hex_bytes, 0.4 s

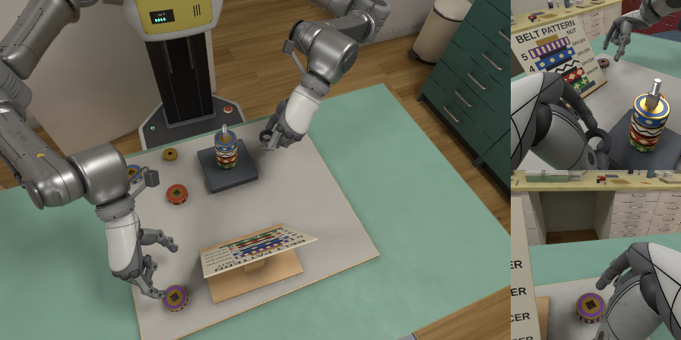R -152 657 183, 50 86 -6, -15 2 -99, 49, tips 11 6 134, 16 96 135, 7 47 80, -11 43 71. L 41 611 475, -49 87 8, 17 0 99, 19, tips 15 -24 122, 18 -71 123, 7 -47 71, -11 -44 63. Base. Camera 1561, 2 84 53, 100 -3 0

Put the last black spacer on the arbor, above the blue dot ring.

7389A395A7FC80280786C800800800800800800800800800800800800B6F6E16E6800800800F5D8007DE7FF80480C7FA8007F37E78007F37E4800800800
